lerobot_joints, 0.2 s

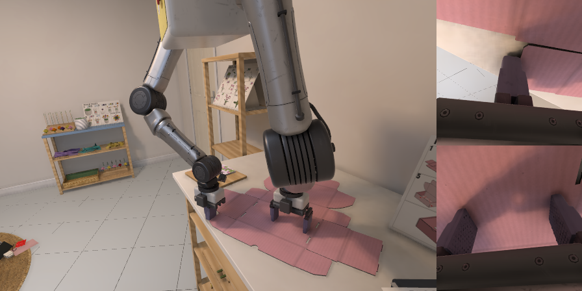R joints 4 19 -64 80 12 -66 24, 226 -87 815, 0 0 -100, 58 -82 0, 94. L joints -35 5 -41 85 -23 -57 86, -4 40 815, 0 1 -100, 58 -82 -1, 0. Torso joints 654. Base. Camera -136 -646 1293, 23 92 -31, 96 -27 -7
{"right_j1.pos": 3.6, "right_j2.pos": 18.7, "right_j3.pos": -64.0, "right_j4.pos": 80.4, "right_j5.pos": 12.4, "right_j6.pos": -65.6, "right_j7.pos": 24.3, "right_grip.pos": 100, "left_j1.pos": -35.1, "left_j2.pos": 4.7, "left_j3.pos": -41.0, "left_j4.pos": 84.5, "left_j5.pos": -23.3, "left_j6.pos": -57.0, "left_j7.pos": 86.0, "left_grip.pos": 0, "t1.pos": 654.2, "forward.pos": 0.0, "left.pos": 0.0, "turn_left.pos": 0.0}

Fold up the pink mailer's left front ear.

{"right_j1.pos": 3.7, "right_j2.pos": 18.1, "right_j3.pos": -64.1, "right_j4.pos": 78.4, "right_j5.pos": 12.3, "right_j6.pos": -64.1, "right_j7.pos": 24.1, "right_grip.pos": 100, "left_j1.pos": -36.3, "left_j2.pos": 4.9, "left_j3.pos": -41.2, "left_j4.pos": 88.3, "left_j5.pos": -23.4, "left_j6.pos": -59.3, "left_j7.pos": 85.1, "left_grip.pos": 0, "t1.pos": 653.2, "forward.pos": 0.0, "left.pos": 0.1, "turn_left.pos": 0.0}
